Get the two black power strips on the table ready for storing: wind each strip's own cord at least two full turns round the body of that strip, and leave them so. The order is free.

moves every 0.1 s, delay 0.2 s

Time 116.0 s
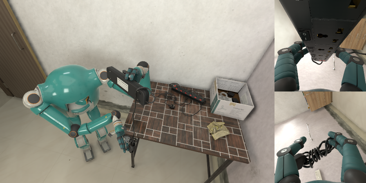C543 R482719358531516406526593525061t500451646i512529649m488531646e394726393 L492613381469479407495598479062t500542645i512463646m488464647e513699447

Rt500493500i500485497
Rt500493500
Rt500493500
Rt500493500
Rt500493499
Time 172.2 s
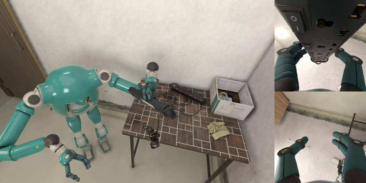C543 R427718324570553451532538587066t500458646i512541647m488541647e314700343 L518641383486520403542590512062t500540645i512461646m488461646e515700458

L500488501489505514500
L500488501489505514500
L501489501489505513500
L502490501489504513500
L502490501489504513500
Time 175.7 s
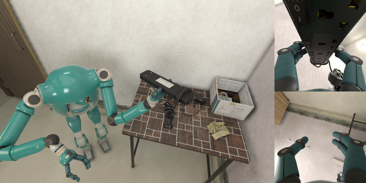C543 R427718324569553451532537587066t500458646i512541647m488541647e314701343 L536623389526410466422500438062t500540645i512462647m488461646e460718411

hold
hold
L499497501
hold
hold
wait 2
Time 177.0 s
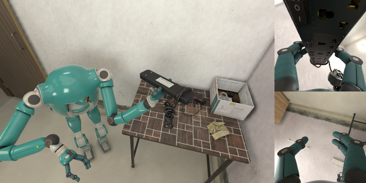C543 R427718324569553451532538587066t500458646i512541647m488541647e314701343 L536622390527410467422498438062t500540645i512462647m488461646e459718410

L506500506488507510500
L506502507487507511500
L506502507486508511500
L506501506486509511500
L507501507487509511500
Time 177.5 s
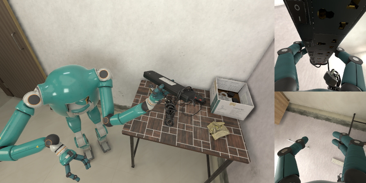C543 R427718324569553451532538587066t500458646i512541647m488541647e314701343 L540624393540410482418474449062t500540645i512461647m488461646e452714406

L507502506488508511500
L507503505488508512500
L507503504488508512500
L508502504489507512500
L509503503490506513500e493494496
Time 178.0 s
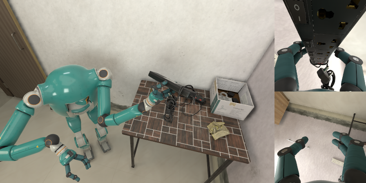C543 R427718324569553451532538587066t500458646i512541647m488541647e314701343 L544626396558418494421446472062t500540645i512461647m488461646e445709403

L507503502492506512500e496498499
L506503501493506512500e496498499
L506504503492504512500e486479489
L506505504491504512500e473454480
L505506501491506513500e469442480
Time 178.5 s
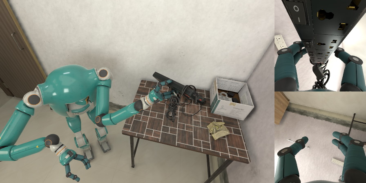C543 R427718324570553451532538587066t500458646i512541647m488541647e314700343 L549629397575434498434425491062t500540645i512461647m488461646e442707401

L504506499492506514500e472441485
L503508499492506515500e477444491
L502508499491506515500e478443495
L502508499491506514500
L501508498492506514500
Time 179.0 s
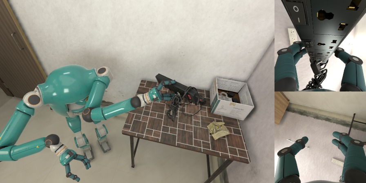C543 R427718324569553451532538587066t500458646i512541647m488541647e314701343 L552634398589455499455411509062t500540645i512461647m488461646e428680393

L500507499491507514500
L499507499491507514500
L499508499492507515500
L499508499492507515500
L498508499492507514500
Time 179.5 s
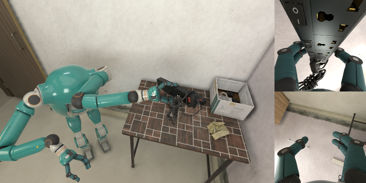C543 R427718324570553451532538587066t500458646i512541647m488541647e314701343 L553640397598479493482405527062t500539645i512461647m488461646e421650395

L497508499492507515500
L497508498492507514500e506453524
L496507498493507513500e506465520
L497506499495506511500e503480512
L497504499496504508500e501491506
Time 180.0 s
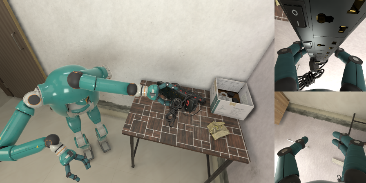C543 R427718324570553451532538587066t500458646i512541647m488541647e314701343 L551646396598504481512409540062t500539645i512461647m488461646e422622406

L498503500497502505500e500497502
L499500501498501503500
hold
hold
hold
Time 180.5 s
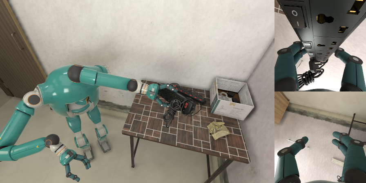C543 R427718324570553451532537587066t500458646i512541647m488541647e314700343 L550649396595516474527414544062t500539645i512461647m488461646e423616410

hold
hold
L499502499498502502500e500503498
L498507499497504506500e502502498
L496512500496506510500e505498501
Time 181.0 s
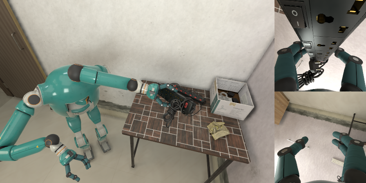C543 R427718324569553451532537587066t500458646i512541647m488541647e314701343 L550649396595517473528415544062t500539645i512461647m488461646e423616410

L496515502495507513500e508494503
L495517503496508514500e512492504
L495517503496508514500e514490504
L495517504496508514500e517490505
L495518504496508514500e520489507
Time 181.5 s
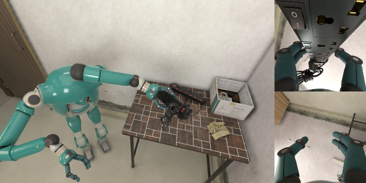C543 R427717324570553451532538587066t500458646i512541647m488541647e314701343 L548657396585534460551426544062t500539645i512461647m488461646e427615410

L495518505496509514500e522489507
L494517506497509514500e524492506
L494518506497509513500e525495504
L495518506497509513500e527498502
L495519507498510514500e530501501
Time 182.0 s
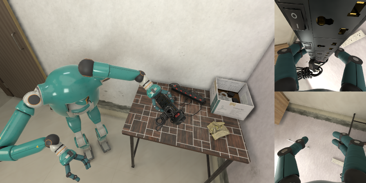C543 R427718324570553451532537587066t500458646i512541647m488541647e314701343 L545668398566552446575445537062t500539645i512461647m488461646e437610412

L495520508498510515500e532504501
L494520510498511515500e534509499
L493520512499511515500e536514497
L492521514500512515500e537515499
L491522515500512514500
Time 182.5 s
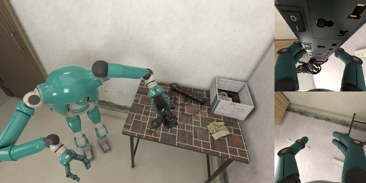C543 R427718324569553451532537587066t500458646i512541647m488541647e314701343 L541680402538565434592469522062t500539645i512461647m488461646e454612412

L490522516500511512500
L489521517500510511500
L487521518501509508500
L486521520501509506500
L483521523502508504500
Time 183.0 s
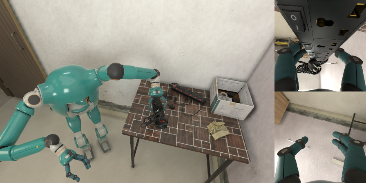C543 R427718324570553451532537587066t500458646i512541647m488541647e314701343 L535693411507572431600492502062t500540645i512461647m488461646e473618415

L481520526502507503500
L477520530501507503500
L476519533501506503500
L480516529501505501500
L484511522501504501500
